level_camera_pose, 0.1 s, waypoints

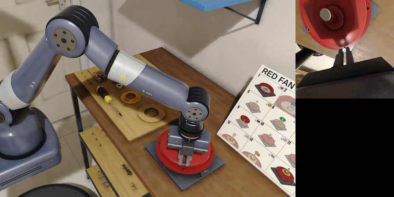R 131 631 500, 0 100 0, 98 1 -19, 11. Base. Camera 715, 2 62 79, 100 -3 0
R533658375500600500598501481011 B500500500

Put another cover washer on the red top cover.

R533658375500600501598500480009
